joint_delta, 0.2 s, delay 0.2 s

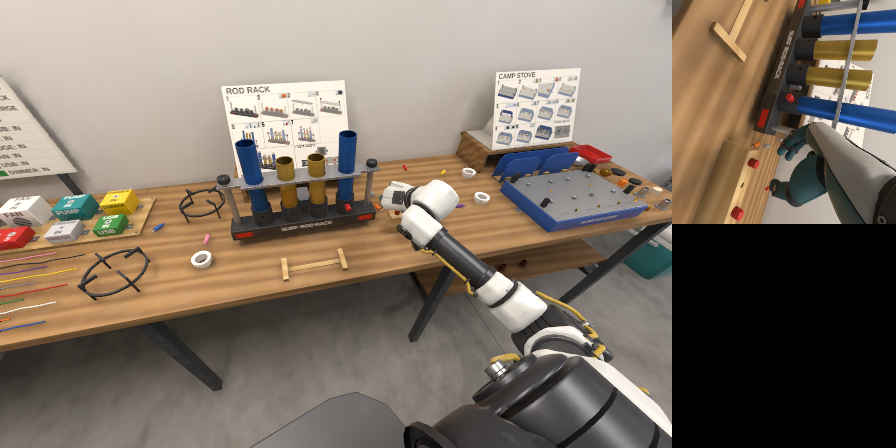R joints 3 51 111 25 -56 -36, 510 -495 163, 40 -66 -63, 79 60 -12, 34, tips 14 22 125, 24 72 126, 6 72 125, -10 40 66, -21 39 59. Torso joints 344. Base. Head -28 42. Camera 83 -45 649, 63 -35 -70, -47 -88 1

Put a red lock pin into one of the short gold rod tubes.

R564528430569458619500t500500500i500500500m500500500r500500500l500500500 B500500500
